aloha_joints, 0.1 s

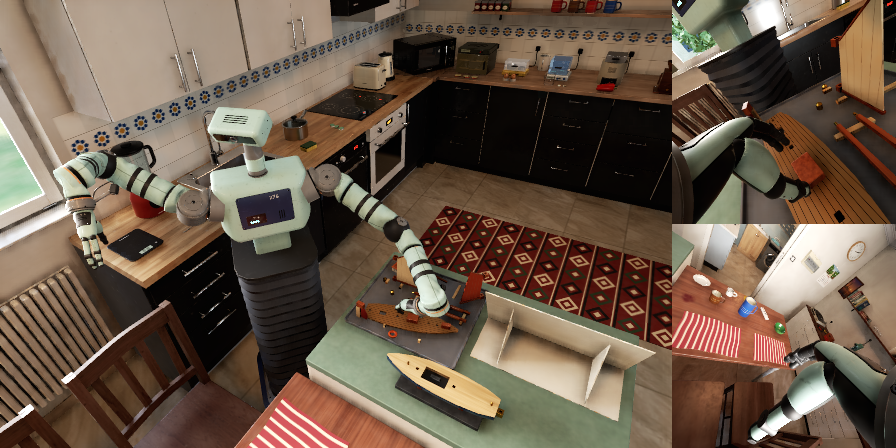R joints 55 136 -33 109 150 -80 30, 314 -445 540, 0 0 -100, 100 0 0, 81, tips 13 -10 103, 18 89 104, 3 90 105. L joints 47 48 -50 47 142 -140 -68, 398 411 68, -23 26 -94, 68 73 4, 52, tips 13 -7 105, 20 -71 105, 6 -72 105. Torso joints 375. Base. Camera 1267 -38 1164, -79 19 -58, 28 96 -7
[0.828, 0.839, -0.878, 0.825, 2.483, -2.437, -1.187, 0.65, 0.013, -0.007, 0.105, 0.020, -0.071, 0.105, 0.006, -0.072, 0.105, 0.959, 2.372, -0.582, 1.901, 2.623, -1.401, 0.526, 1.00, 0.013, -0.010, 0.103, 0.018, 0.089, 0.104, 0.003, 0.090, 0.105, 0.375, 0.000, 0.000, 0.000]

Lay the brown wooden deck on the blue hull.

[0.810, 0.813, -0.858, 0.779, 2.425, -2.412, -1.244, 0.65, 0.013, -0.007, 0.104, 0.020, -0.072, 0.105, 0.006, -0.072, 0.105, 0.958, 2.372, -0.582, 1.901, 2.623, -1.401, 0.527, 1.00, 0.013, -0.010, 0.103, 0.018, 0.089, 0.104, 0.003, 0.090, 0.105, 0.375, 0.000, 0.000, 0.000]
